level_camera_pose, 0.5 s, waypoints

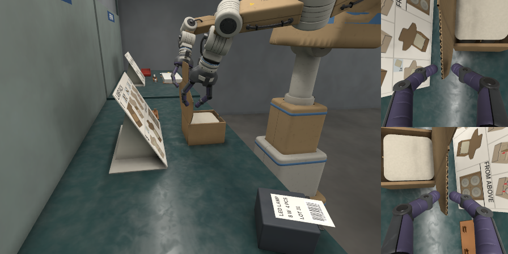R -42 213 1011, -11 84 -53, -98 -19 -8, 14, tips 0 -15 146, 0 15 147. L 12 220 741, -29 89 36, 94 19 28, 22, tips 0 20 146, 0 -19 147. Base. Camera 422, 1 39 92, 100 -2 0
R490553503489584447402481492014t500500500i500500500 L503555435471589536594519528022t500500500i500500500 B500500500

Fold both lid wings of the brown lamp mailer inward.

R490553503489584447402481492003t500505500i500494500 L503555435471589536594519528012t500495500i500505500
